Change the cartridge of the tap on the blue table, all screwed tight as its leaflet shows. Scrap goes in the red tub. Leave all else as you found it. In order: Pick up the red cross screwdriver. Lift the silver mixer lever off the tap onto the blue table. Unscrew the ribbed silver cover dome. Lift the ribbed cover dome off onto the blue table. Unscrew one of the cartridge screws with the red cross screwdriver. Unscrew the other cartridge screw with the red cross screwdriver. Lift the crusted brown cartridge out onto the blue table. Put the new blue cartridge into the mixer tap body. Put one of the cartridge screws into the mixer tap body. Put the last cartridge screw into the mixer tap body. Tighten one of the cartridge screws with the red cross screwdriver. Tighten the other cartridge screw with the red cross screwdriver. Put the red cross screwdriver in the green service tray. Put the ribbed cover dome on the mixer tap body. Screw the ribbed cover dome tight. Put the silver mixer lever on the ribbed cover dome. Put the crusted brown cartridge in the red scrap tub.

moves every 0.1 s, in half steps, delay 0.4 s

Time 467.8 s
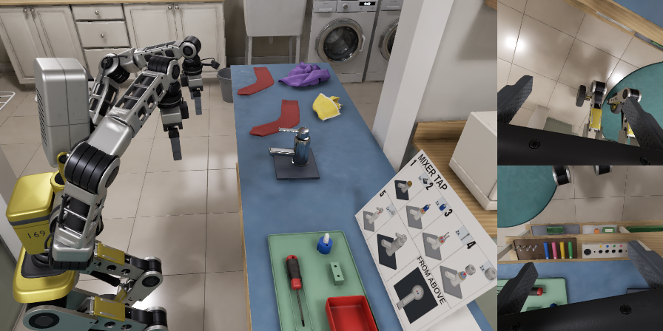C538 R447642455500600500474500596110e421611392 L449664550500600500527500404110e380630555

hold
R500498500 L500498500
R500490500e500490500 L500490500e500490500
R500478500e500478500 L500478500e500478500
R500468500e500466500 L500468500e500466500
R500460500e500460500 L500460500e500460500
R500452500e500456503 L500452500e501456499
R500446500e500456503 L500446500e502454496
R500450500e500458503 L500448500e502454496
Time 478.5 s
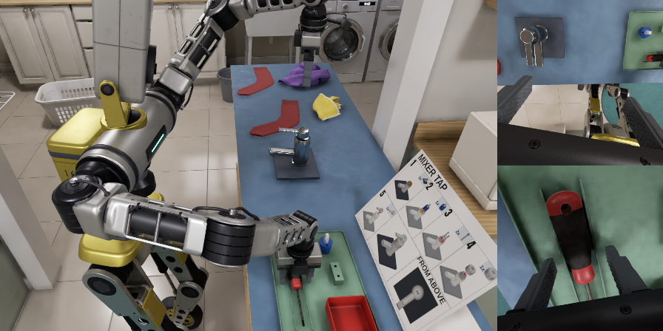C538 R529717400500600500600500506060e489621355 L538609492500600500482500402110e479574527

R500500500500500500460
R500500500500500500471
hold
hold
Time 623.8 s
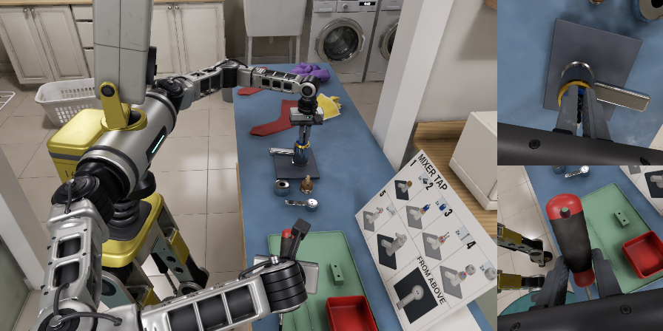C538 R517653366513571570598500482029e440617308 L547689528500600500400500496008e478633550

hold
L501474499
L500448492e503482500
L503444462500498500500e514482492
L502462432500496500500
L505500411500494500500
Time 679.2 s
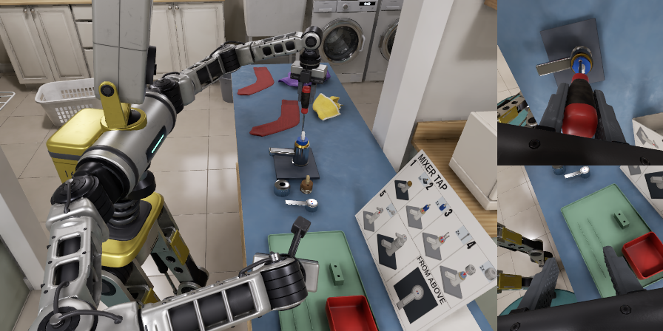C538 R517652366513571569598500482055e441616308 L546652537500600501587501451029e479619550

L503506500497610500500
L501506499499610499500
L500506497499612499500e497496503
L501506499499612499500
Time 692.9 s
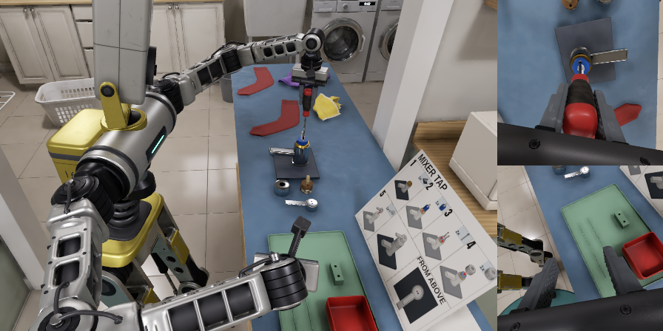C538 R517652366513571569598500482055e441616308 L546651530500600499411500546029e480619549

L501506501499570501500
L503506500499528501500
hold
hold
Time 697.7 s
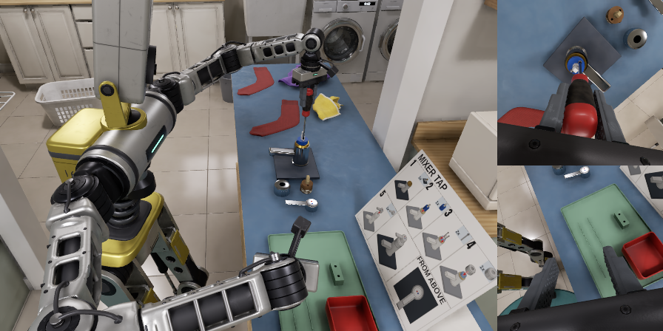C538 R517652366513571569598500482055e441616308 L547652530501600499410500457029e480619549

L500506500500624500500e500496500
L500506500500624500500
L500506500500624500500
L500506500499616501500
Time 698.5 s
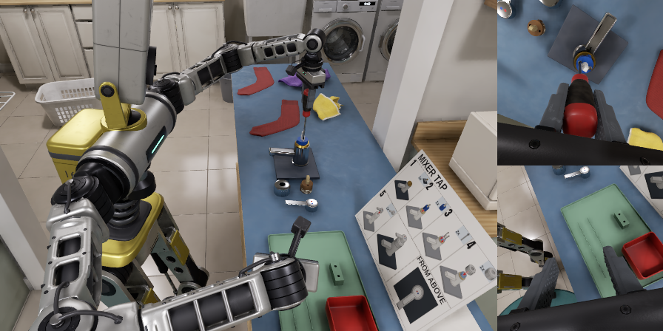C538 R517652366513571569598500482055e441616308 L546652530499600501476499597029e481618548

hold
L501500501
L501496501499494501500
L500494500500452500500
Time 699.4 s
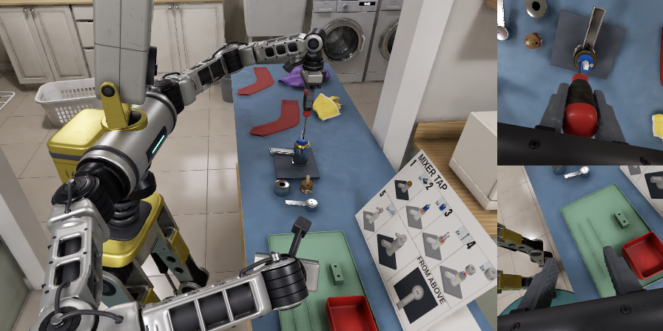C538 R517652366512571569598500482055e441616308 L547651530498600500484499599029e481618548

L500500500499378501500
L500500500499380501500e500496500
L501500499500380500500
L501500499500378500500
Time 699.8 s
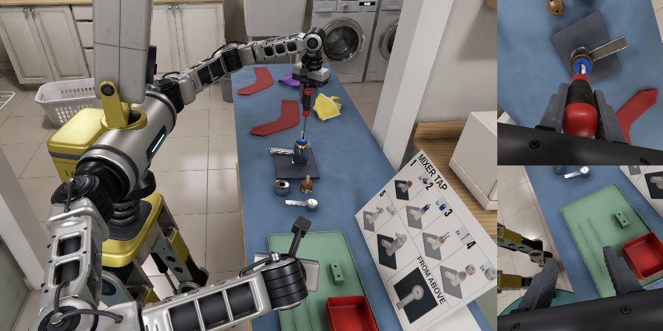C538 R517652366512571569598500482055e441616308 L546651530499600499414500551029e481618548

L500500500499378501500
L499500501499378501500
L500500500499378501500e494496503
L500500500499378501500
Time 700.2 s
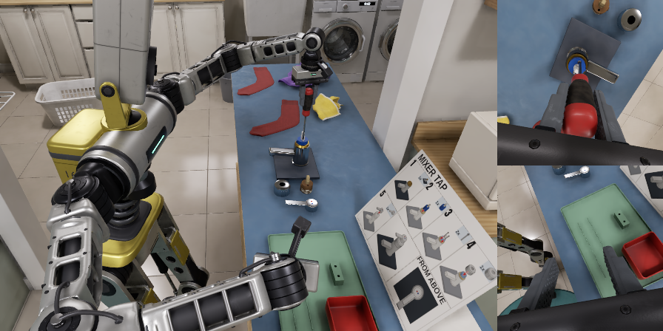C538 R517653366512571569598500482055e441616308 L547651530500600499403500477029e480618549

L500498500499380501500
L500500500500380500500
L500500500500378500500
L500500500500378500500
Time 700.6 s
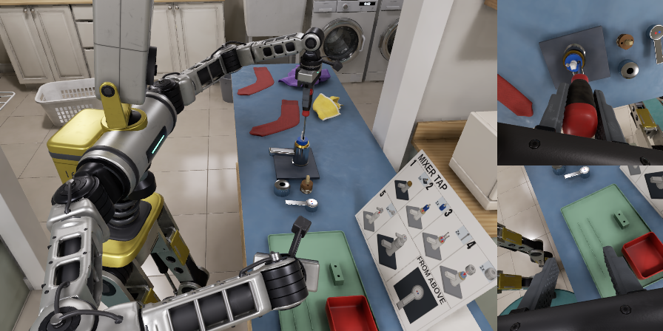C538 R517652366513571569598500482055e441616308 L547651530501600499457500410029e480618549

L500500500500378500500e501494499
L500500500500378500500
L500498500500378500500
L500500500500388500500
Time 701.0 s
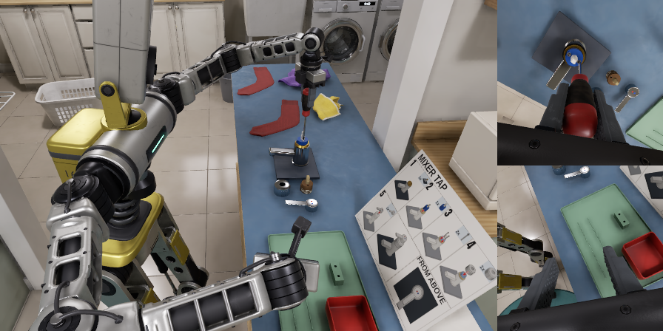C538 R517652366512571569598500482055e441616308 L547651530501600500553499415029e480619549

L500506500500428500500
L500510500500480500500
L501508499499544499500
L503508500499596499500e491498505
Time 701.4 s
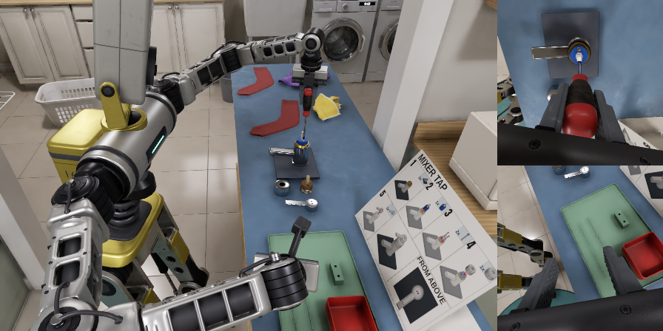C538 R517652366512571569598500482055e441616308 L547651530501600502599500488029e480618549

L503506500499618499500
L501506499499622499500
L501506499499624499500
L501506499499624499500
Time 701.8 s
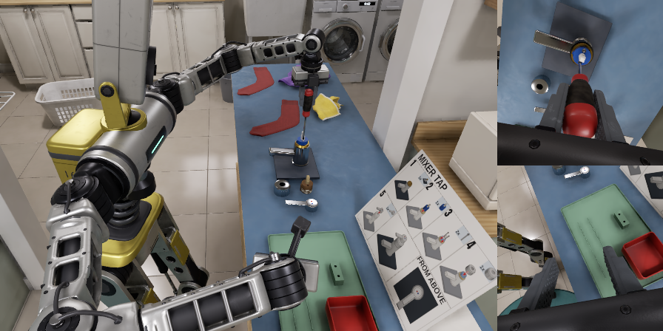C538 R517652366513571569598500482055e441616308 L546651530500600502599500514029e481619549

L501506499499624499500
L501506499499624499500e499494501
L501506499499624501500
L501506499497624500500
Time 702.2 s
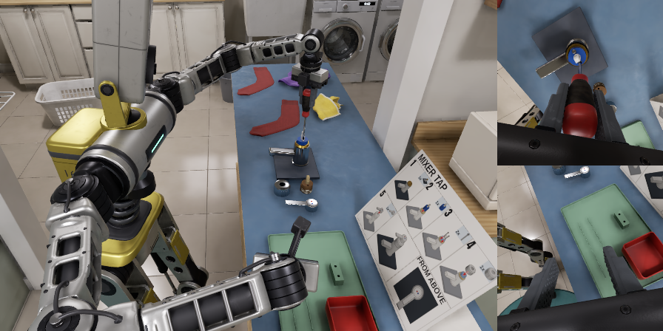C538 R517652366513571569598500482055e441616308 L546652530501600501577500436029e480619549

L501506499497624500500
L500506497497624500500
L500506497500624500500
L500506497500624500500
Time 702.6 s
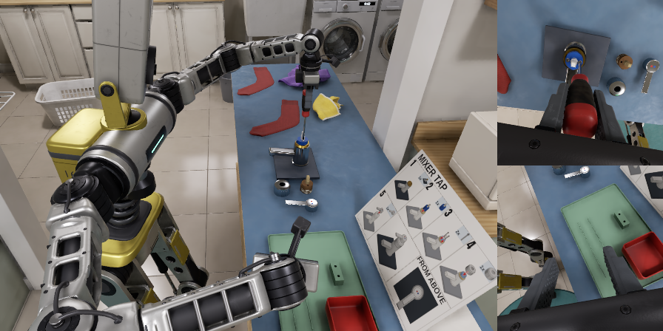C538 R517652366513571569598500482055e441616308 L547652530501600500488500401029e480618549

L500506500499624501500e501496499
L500506500499624501500
L499506499499624501500
L499506499499624501500
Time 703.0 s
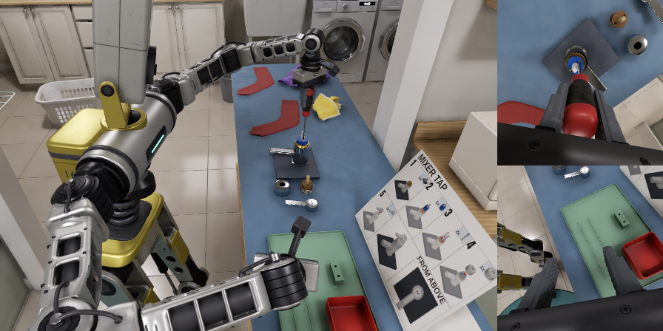C538 R517652366513571569598500482055e441616308 L547652530501600499415500447029e480619549

L500506500499622501500
L500506500499622501500e501496499
L500506500500624500500
L500506500500616500500
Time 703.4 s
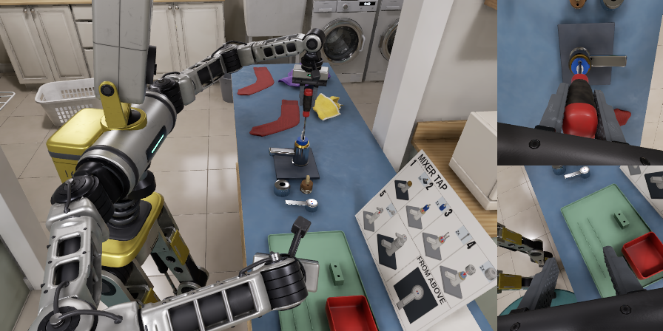C538 R517652366513571569598500482055e441616308 L547652530499600499405500533029e481618548

L499506501499574501500
L500506500499530501500
hold
L500506500
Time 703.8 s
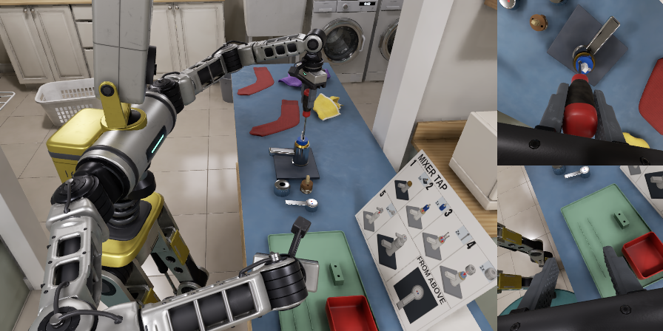C538 R517652366513571569598500482055e441616308 L547652530499600500455499589029e481618548

hold
L500500500
L500496500500492500500
L500494500500452500500
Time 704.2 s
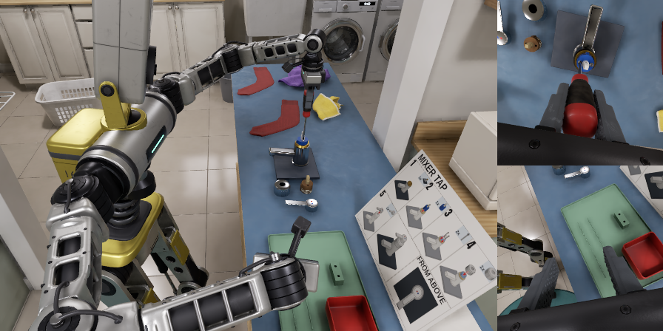C538 R517652366513571569598500482055e441616308 L547652530499600501498499600029e481618548

L499496501500406500500
L499498501500384500500e494496503
L500500500500380500500
L500498500500378500500
L500500500499378501500
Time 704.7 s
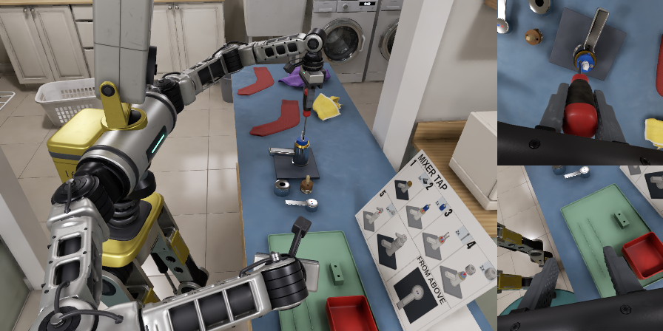C538 R517652366512571569598500482055e441616308 L547651530498600500474499597029e481618548

L500500500500378500500
L500500500500378500500e493496504
L500500500500380500500
L501500499499380501500
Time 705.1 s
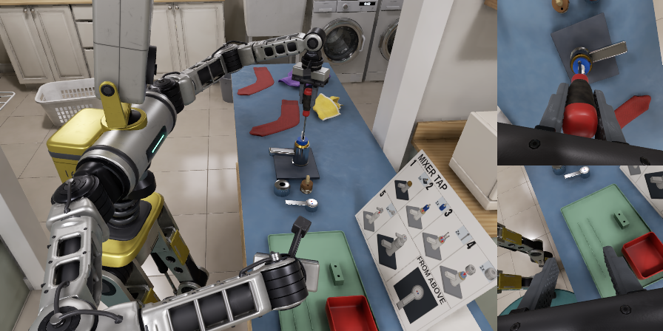C538 R517652366513571569598500482055e441616308 L547651530499600499409499541029e481618548

L501500499499378501500
L500500500500378500500
L500500500500378500500
L500498500499378501500e496496501
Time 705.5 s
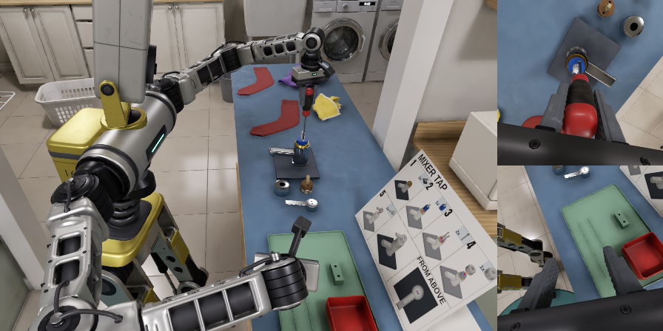C538 R517652366513571569598500482055e441616308 L547651530500600498410500456029e480618549

L500500500499380501500
L500500500500380500500
L500500500500378500500
L500500500500378500500
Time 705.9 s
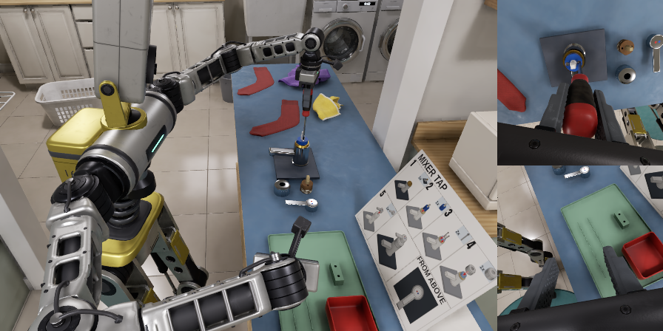C538 R517652366512571569598500482055e441616308 L547651530501600499478500402029e480619549

L500500500500378500500e501496499
L500500500500378500500
L500498500500378500500
L500500500500388500500
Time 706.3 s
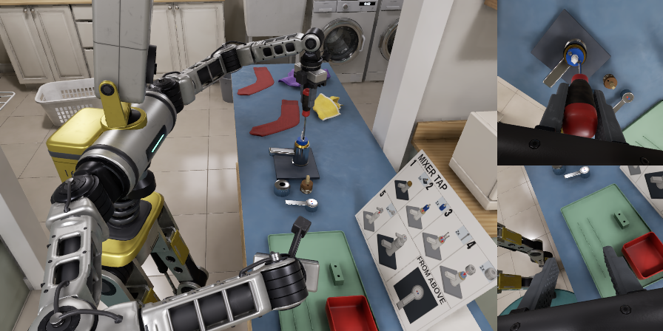C538 R517652366513571569598500482055e441616308 L547651530501600500553499415029e480619549

L500506500500428500500
L500510500500480500500
L500508500499544499500
L500508500499594499500e491496505
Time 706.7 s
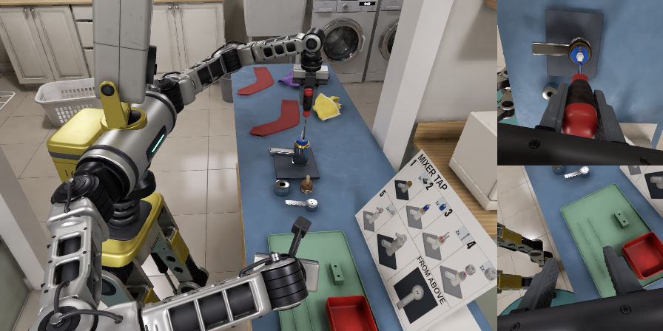C538 R517652366513571569598500482055e441616308 L547651530500600502600500498029e480618549

L503506500499618499500
L503506500500624500500
L501506499500624500500
L501506499499624499500
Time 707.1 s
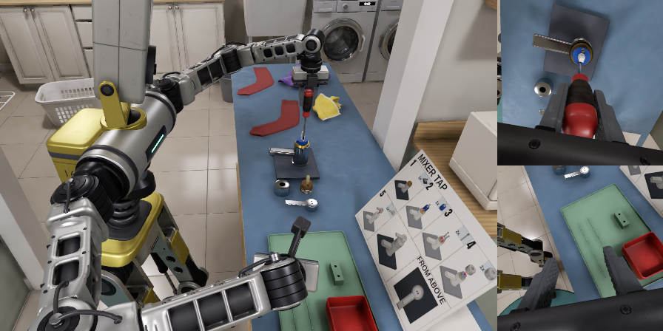C538 R517652366513571570598500482055e441616308 L546652530500600502600500506029e480619549

L501506499499624499500
L501506499499624499500e499496501
L501506499497624500500
L501506499497624500500
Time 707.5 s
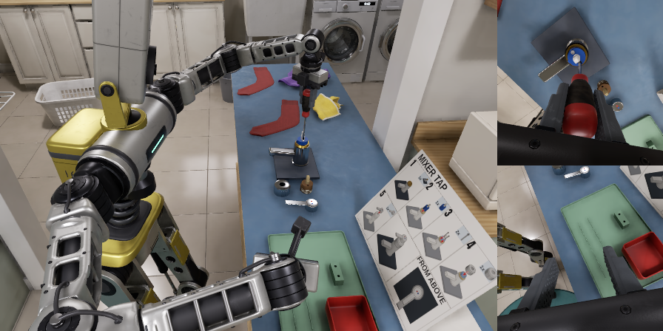C538 R517652366513571569598500482055e441616308 L546652530501600501561500421029e480619549

L501506499499624499500
L500506497500624500500
L500506497499624501500e501498499
L501506499499624501500
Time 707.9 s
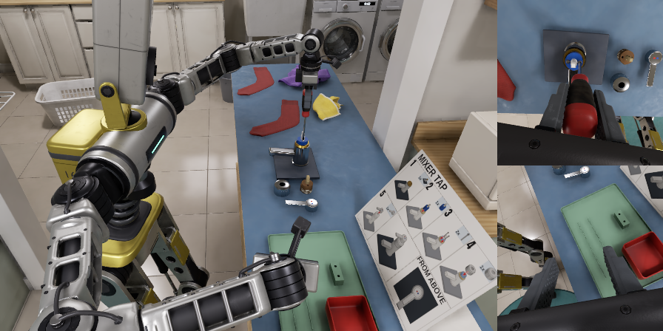C538 R517652366513571569598500482055e441616308 L547652530501600500477500403029e480618549

L500506500497624500500
L499506499499624501500
L499506499499624501500
L499506499499624501500e501496499
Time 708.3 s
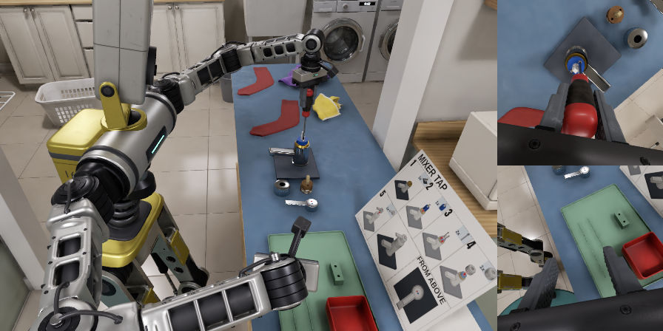C538 R517652366513571569598500482055e441616308 L547652530500600499410500457029e480619549

L500506500499622501500
L500506500499622501500
L500506500500624500500
L500506500500616500500
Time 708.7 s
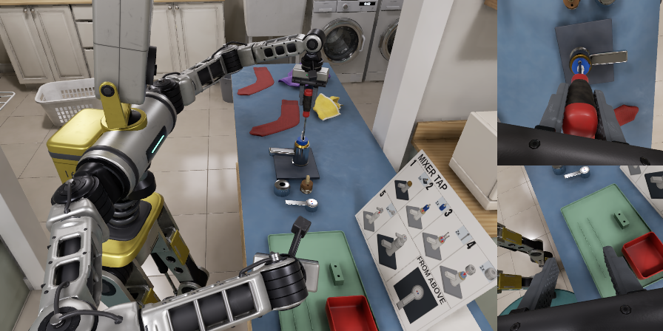C538 R517652366513571569598500482055e441616308 L547652530499600499410499543029e481619548

L499506501500574500500
L500506500499530501500
hold
L500506500
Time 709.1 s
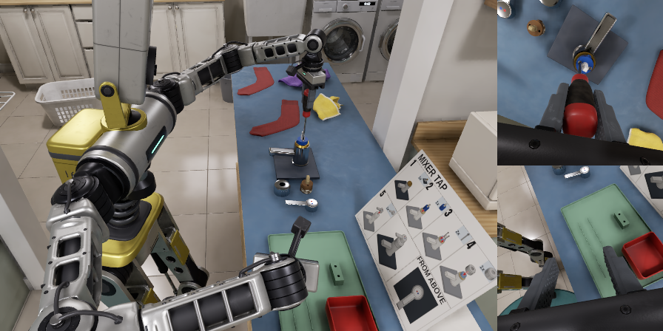C538 R517652366513571570598500482055e441616308 L547652530499600501476499597029e481619548

hold
L500500500
L500496500499492499500
L500494500499452499500e499492501
L500494500500406500500
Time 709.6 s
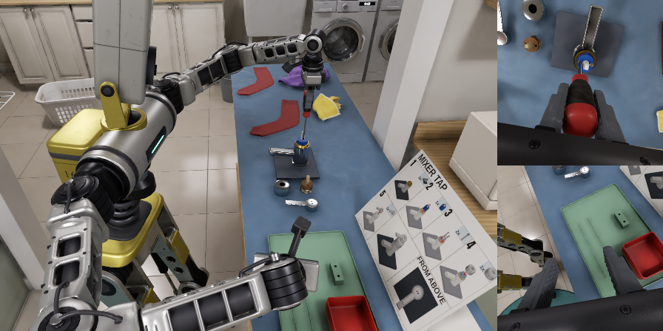C538 R517652366513571569598500482055e441616308 L547652530498600501498499600029e481619548

L500498500500384500500
L500502500500380500500
L500500500499378501500
L500500500499378501500e494496503
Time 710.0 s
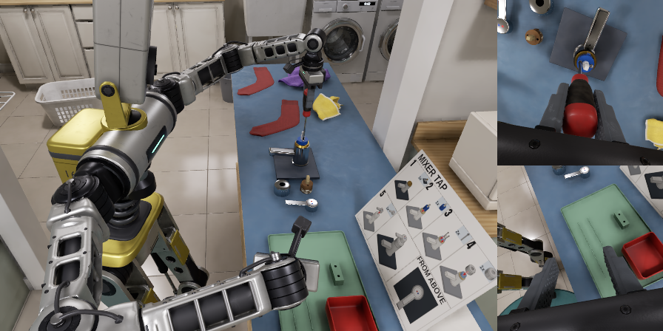C538 R517652366513571569598500482055e441616308 L547651530499600500474500597029e481618548

L500498500500378500500
L500498500500380500500
L500500500499380501500
L500502500499378501500
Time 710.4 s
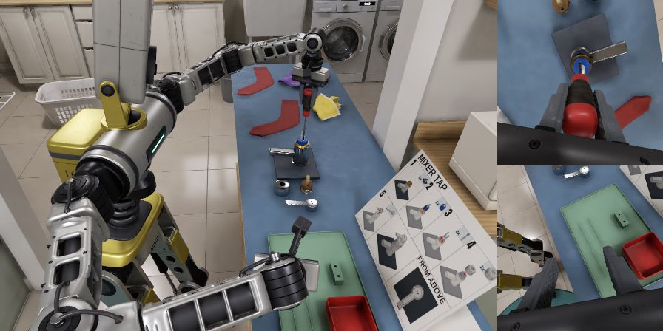C538 R517652366512571569598500482055e441616308 L547651530499600499409500541029e481619548

L500500500500378500500
L500498500500378500500e494494503
L500500500499378501500
L500500500499378501500
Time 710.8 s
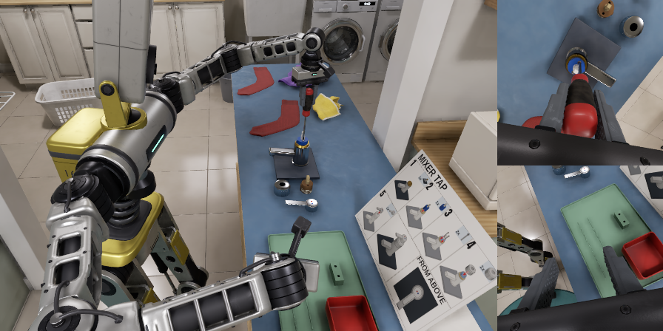C538 R517652366512571569598500482055e441616308 L547651530500600498410499456029e480618549

L500500500499380501500
L500500500500380500500
L500500500500378500500
L500500500500378500500e501496499
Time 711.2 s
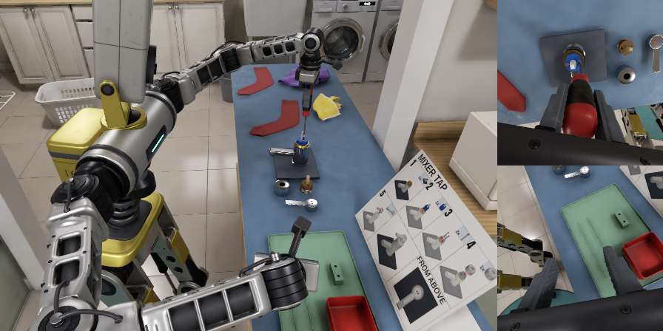C538 R517652366513571569598500482055e441616308 L547651530501600499478499402029e480618549

L500500500500378500500
L500498500500378500500
L500498500499378499500
L500500500500388500500
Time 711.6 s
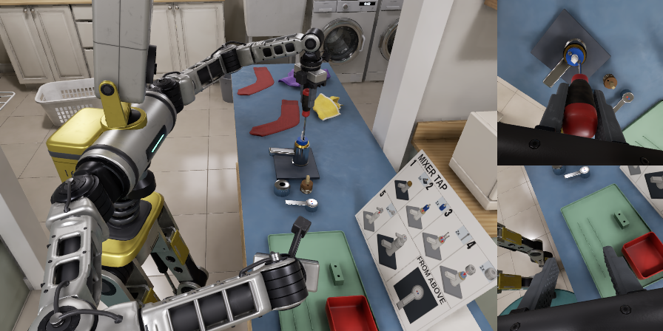C538 R517652366513571569598500482055e441616308 L547651530502600500553499415029e480619549

L500506500500428500500e500496500
L500510500500480500500
L501508499499544499500
L503508500500594500500
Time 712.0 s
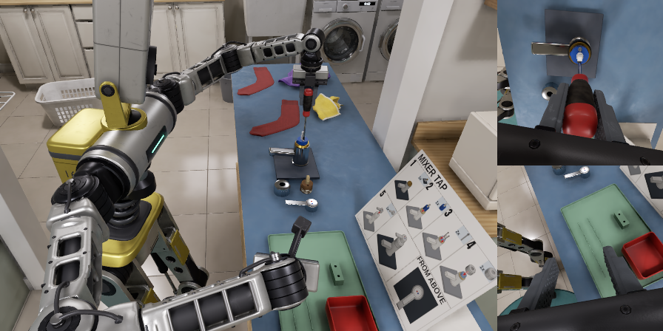C538 R517652366513571569598500482055e441616308 L547651530501600501600499499029e480619549

L503506500500618500500
L501506499499624499500
L501506499499624499500
L501506499499624499500e493498504
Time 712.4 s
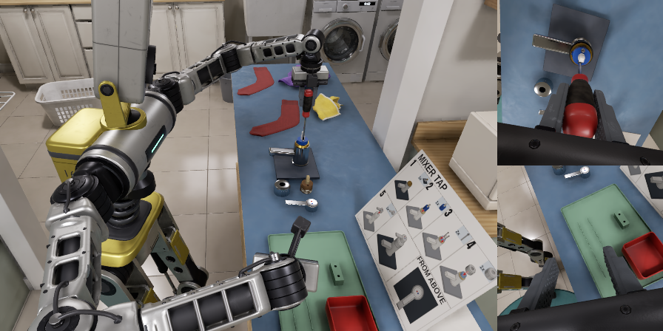C538 R517652366513571569598500482055e441616308 L546652530501600502600499497029e480618549

L501506499499624499500
L501506499497624500500
L501506499499624501500
L501506499500624500500
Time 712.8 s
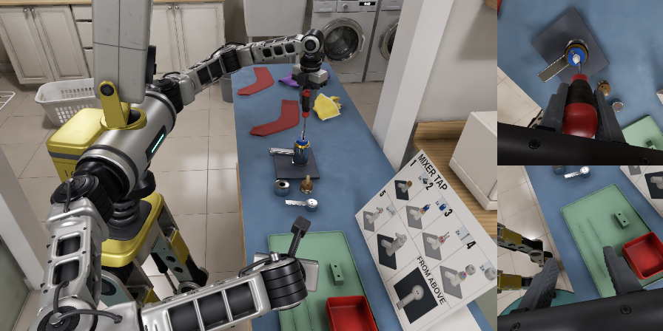C538 R517652366513571569598500482055e441616308 L546652530502600501561500421029e480619549

L500506497499624499500e499496501
L501506499497624500500
L501506499497624500500
L500506497499624501500
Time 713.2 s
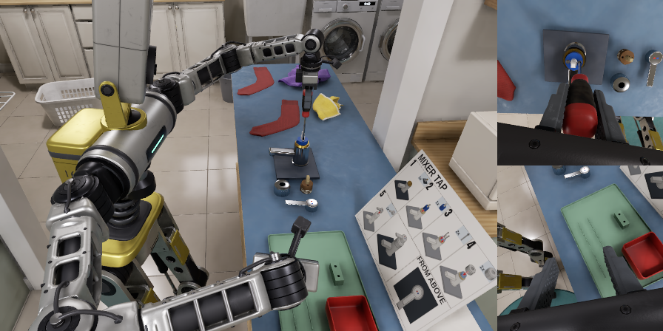C538 R517652366513571569598500482055e441616308 L547652530501600500477500403029e480619549

L499506499500624500500
L499506499497624500500
L500506500499624501500e497496500
L500506500499624501500
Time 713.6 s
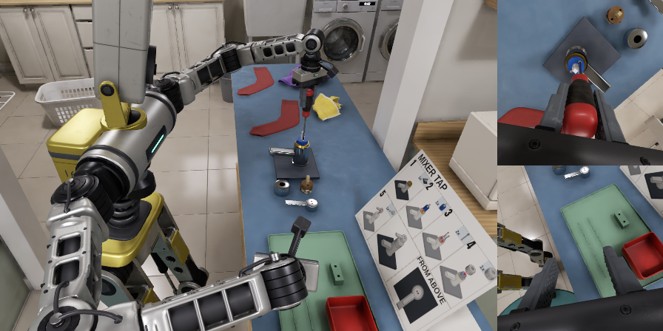C538 R517652366513571569598500482055e441616308 L547652530500600499410500457029e480618549

L500506500500624500500
L500506500500624500500
L500506500500624500500
L500506500500614500500
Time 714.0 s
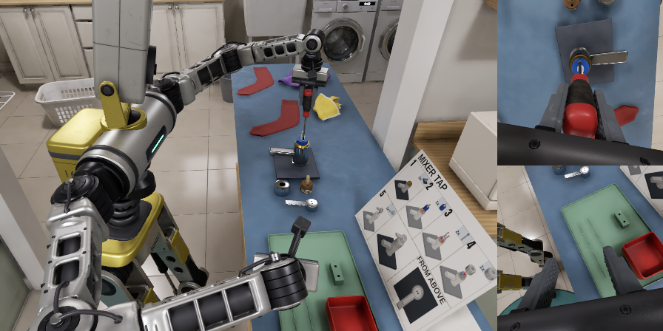C538 R517652366513571569598500482055e441616308 L547652530499600499410500543029e480618549

L500506500500574500500
hold
hold
L500506500499502501500
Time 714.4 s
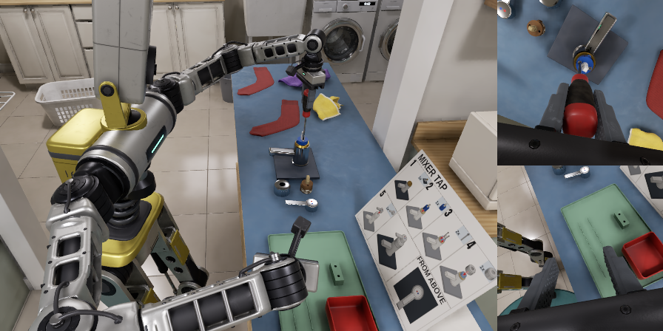C538 R517652366513571569598500482055e441616308 L546652530499600501476499597029e481619548

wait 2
L500500500
L500496500500494500500e500492500
L500494500500452500500e500492500
L500496500500406500500
